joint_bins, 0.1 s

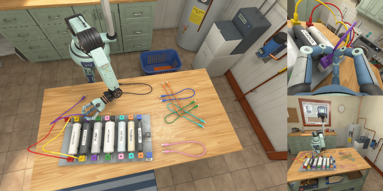R joints -22 57 99 -98 83 -105, 572 -24 102, 52 -85 -11, -85 -52 -6, 3, tips 0 -15 134, 1 3 132, -8 8 131. Torso joints 304. Base. Camera 884 261 937, -42 12 -90, 18 98 4

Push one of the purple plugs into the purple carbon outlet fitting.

128 128 128 128 128 128 0 128 129 127 126 127 126 130 127 126 128 128 128 128
